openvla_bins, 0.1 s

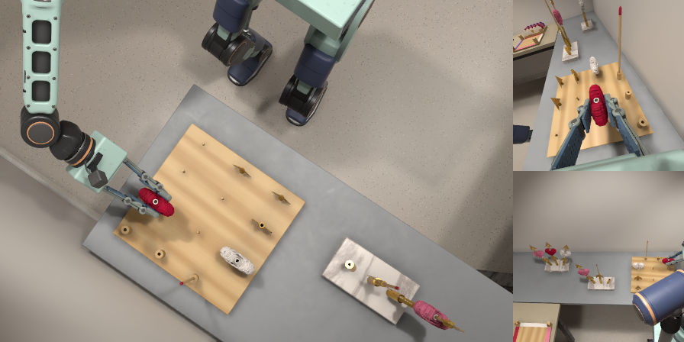R -205 61 1265, 62 51 59, -58 81 -10, 28. Base. Camera 2158, 0 -12 -99

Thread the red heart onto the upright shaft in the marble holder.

143 130 118 128 128 128 42 128 128 128
